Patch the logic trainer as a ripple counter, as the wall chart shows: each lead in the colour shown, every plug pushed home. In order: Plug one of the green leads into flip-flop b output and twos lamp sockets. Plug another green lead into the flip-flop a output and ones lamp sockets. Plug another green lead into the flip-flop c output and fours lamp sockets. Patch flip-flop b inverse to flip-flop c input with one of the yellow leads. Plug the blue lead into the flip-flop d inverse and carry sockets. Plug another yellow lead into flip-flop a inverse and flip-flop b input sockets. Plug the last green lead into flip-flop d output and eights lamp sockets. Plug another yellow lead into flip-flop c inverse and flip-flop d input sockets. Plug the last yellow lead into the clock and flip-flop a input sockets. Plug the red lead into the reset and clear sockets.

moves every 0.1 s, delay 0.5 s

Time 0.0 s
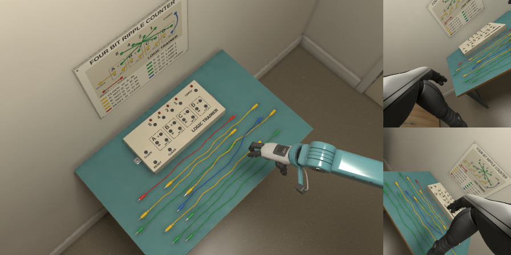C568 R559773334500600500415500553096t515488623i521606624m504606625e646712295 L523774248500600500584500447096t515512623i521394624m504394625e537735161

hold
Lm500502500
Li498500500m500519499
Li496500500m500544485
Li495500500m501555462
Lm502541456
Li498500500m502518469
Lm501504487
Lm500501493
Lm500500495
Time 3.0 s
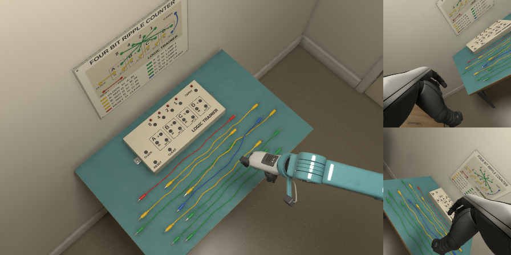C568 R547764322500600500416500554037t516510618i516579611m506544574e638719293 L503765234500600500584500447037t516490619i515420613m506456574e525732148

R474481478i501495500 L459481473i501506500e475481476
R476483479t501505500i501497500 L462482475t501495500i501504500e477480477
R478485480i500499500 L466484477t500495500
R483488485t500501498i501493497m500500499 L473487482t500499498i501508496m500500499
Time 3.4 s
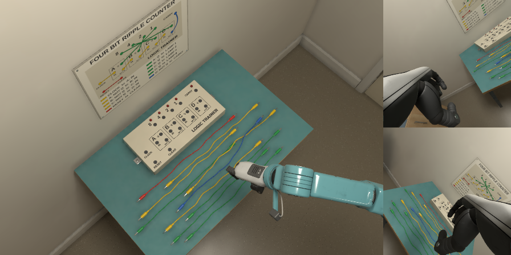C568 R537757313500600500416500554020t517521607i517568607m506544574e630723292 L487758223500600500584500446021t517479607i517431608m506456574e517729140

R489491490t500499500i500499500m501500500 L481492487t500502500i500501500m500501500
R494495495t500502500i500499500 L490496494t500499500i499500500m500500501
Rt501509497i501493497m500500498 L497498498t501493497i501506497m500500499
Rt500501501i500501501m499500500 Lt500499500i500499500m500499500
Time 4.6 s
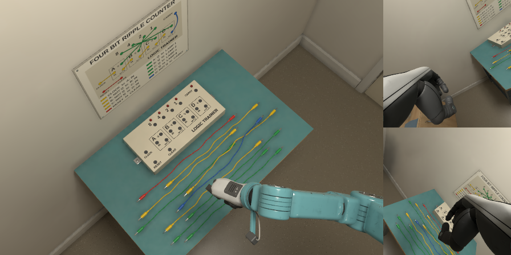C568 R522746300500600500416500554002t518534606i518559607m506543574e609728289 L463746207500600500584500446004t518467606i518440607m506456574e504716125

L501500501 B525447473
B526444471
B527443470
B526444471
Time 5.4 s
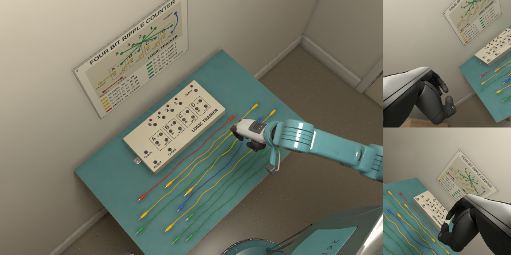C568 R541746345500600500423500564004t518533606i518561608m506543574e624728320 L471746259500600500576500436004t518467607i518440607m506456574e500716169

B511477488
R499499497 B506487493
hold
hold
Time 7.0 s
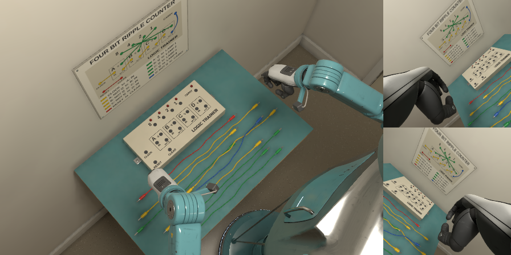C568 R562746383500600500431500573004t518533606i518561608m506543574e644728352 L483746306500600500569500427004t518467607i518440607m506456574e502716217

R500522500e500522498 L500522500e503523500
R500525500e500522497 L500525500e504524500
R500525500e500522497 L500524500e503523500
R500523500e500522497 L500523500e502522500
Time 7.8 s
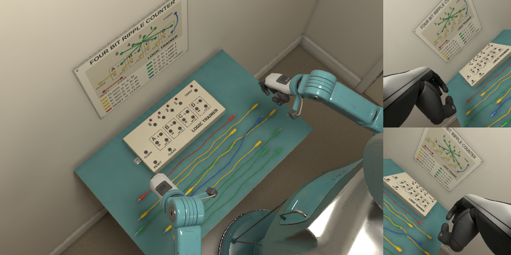C568 R562762383500600500431500573004t518533606i518561608m506543574e644743350 L483762306500600500569500427004t518467607i518440607m506456574e505731218

R500520500e499522500 L500521500e500522501
R500521500e499522499 L500522500e501522501
R500521500e499521499 L500521500e501522501
R500520500e499521500 L500519500e500521501
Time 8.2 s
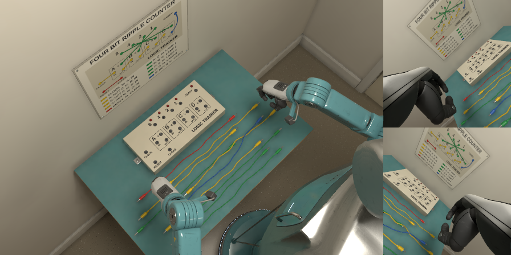C568 R562771383500600500431500573004t518533606i518561608m506543574e644752349 L483771306500600500569500427004t518467607i518440607m506456574e505741218

R500521500e499521500 L500521500e500522501
R500521500e499522500 L500521500e500522501
R500522500e499522499 L500521500e500522501
R500521500e499522500 L500520500e500522501
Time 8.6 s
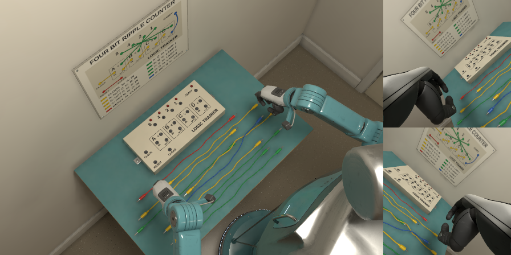C568 R562779383500600500431500573004t518533606i518561608m506543574e644760349 L483779307500600500569500427004t518467607i518440607m506456574e506748218

R500521500e499522500 L500521500e500522501
R500521500e499522500 L500522500e501522501
R500522500e499522499 L500522500e501522500
R500521500e499522499 L500522500e500522501
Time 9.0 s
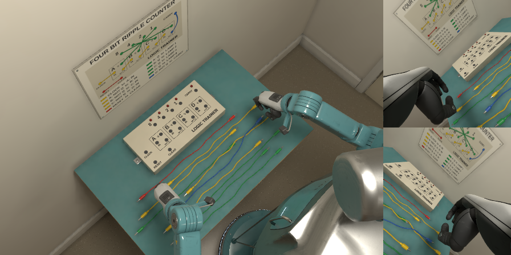C568 R562788383500600500431500573004t518533606i518561608m506543574e643769349 L483788307500600500569500427004t518467607i518440607m506456574e506758218

R500521500e499522500 L500521500e500522501
R500520500e499522500 L500520500e500522501
R500521500e499522500 L500520500e500522501
R500522500e499522499 L500522500e501523501
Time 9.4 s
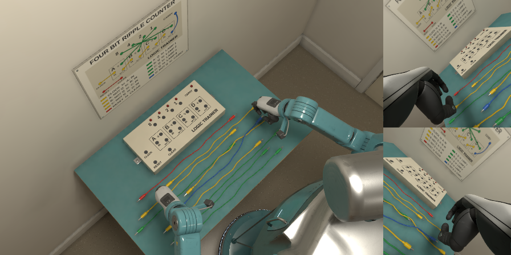C568 R562797383500600500431500573004t518533606i518561608m506543574e643779348 L483797307500600500569500427004t518467607i518440607m506456574e506767218

R500522500e499522499 L500522500e501523501
R500520500e498522500 L500520500e500522501
R500519500e498522500 L500520500e500522501
R500518500e497522500 L500518500e500522502
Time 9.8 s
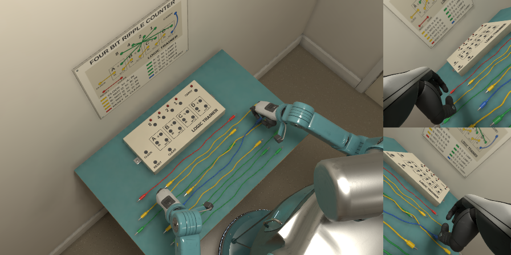C568 R562806383500600500431500573004t518533606i518561608m506543574e643788348 L483806307500600500569500427004t518467607i518440607m506456574e506777219

R500515500e496522501 L500515500e499522502
R500511500e497517501 L500511500e499517502
R500506500e498509499 L500506500e501510502
R500502500e499503498
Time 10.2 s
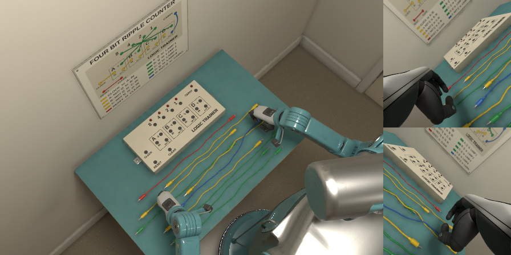C568 R562816383500600500431500573004t518533606i518561608m506543574e642798348 L483815307500600500569500427004t518467607i518440607m506456574e506787219

hold
hold
hold
R509511491 L509511491
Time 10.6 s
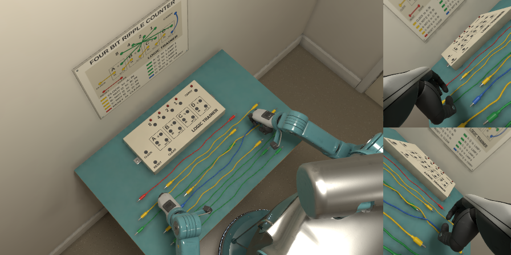C568 R562821383500600500431500573004t518533606i518561608m506543574e641807348 L483821307500600500569500427004t518467607i518440607m506456574e506796219

R519521482 L519521482
R527527475 L526528475
R529530472 L529531472
R528529473 L528529472
R526525475 L526525475500499501500
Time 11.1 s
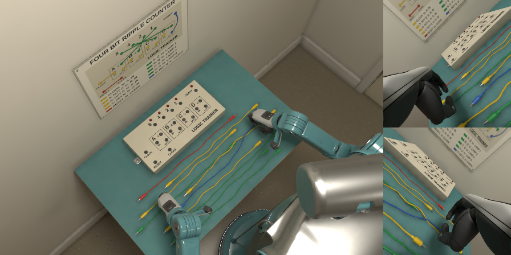C568 R563822383500600500431500573004t518533606i518561608m506543574e643808346 L483822306500600500569500427004t518467607i518440607m506456574e508797218

R521522479501500501500 L521523479501499501500
R515521484 L515521484
R508518491 L507518491
R502514497 L502514498
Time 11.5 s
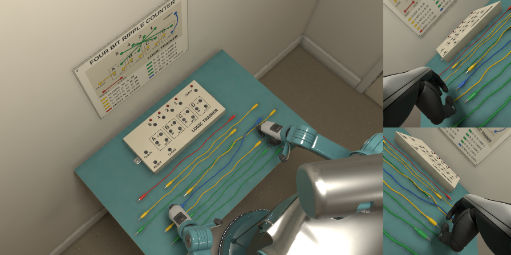C568 R573832374500600500431500573004t518533606i518561608m506543574e657805336 L493832297500600500569500427004t518467607i518440607m506456574e517795207

R500508500 L500508501
R500503500
L500502500
Rt500503500i500497500 Lt500497500i500502500
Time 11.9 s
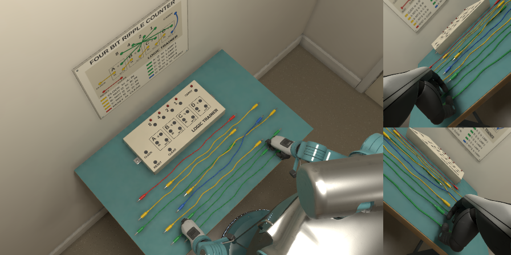C568 R582842365499600501431498573004t518533606i518561608m506543574e669799325 L502842288499600501569502428004t518467607i518440607m506456574e527791197

Rt500505500i501495500 Lt500495500i500504500
hold
Ri501496500 Li500504500
Ri500496500 Li500504500
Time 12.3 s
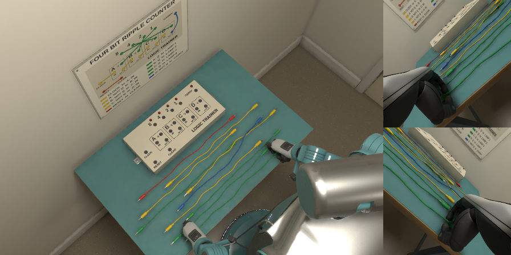C568 R583846364499600501431498572004t518534606i518561607m506543574e670798324 L503846287499600501569502428004t517467606i518440607m506456574e529791196

Ri500496500 Lt500499500i500505500
Rt500498499i500499499 Lt500499500
Rt500503498i500496498m500500498 Lt500501500i500502500
Rt501506497i501494497m500500497 Lt501498498i501504498m500500498
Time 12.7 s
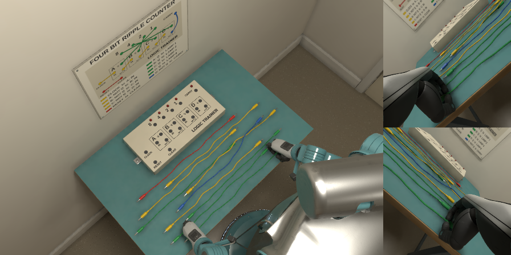C568 R583846364499600501431498573000t518537606i519558607m506543574e670798324 L503846288499600502569502428000t517463606i518442607m506456574e529791196

Rm500500497 Lt501495497i501506497m500500497
Rm500500497 Lt501494497i501507497m500500497
Ri501495498m500500497 Lm500500497
Rm500500497 Lm500500497
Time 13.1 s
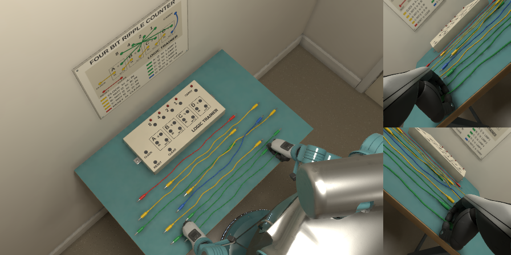C568 R582846364499600501431498573000t518537606i519555608m506543574e670798324 L503846288499600502569502428000t517462606i519444608m506457574e529791196

Rm500500497 Lm500500497
R500501500 Lm500500497
Rm500500497 Lm500500497
hold
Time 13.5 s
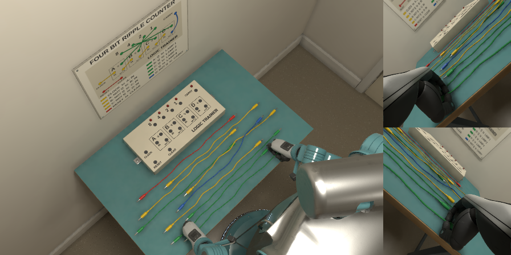C568 R583846364499600501431499573000t518539606i519554607m506543571e670798324 L503846288499600502569502428000t518461605i519445607m506456572e529791196

R496495505i501495498m500500497 L496496503m500500497
R490486511 L490487510
R484478517 L484479516
R483475518i501494497m500501499 L483475518t500496498i501504498m500499498
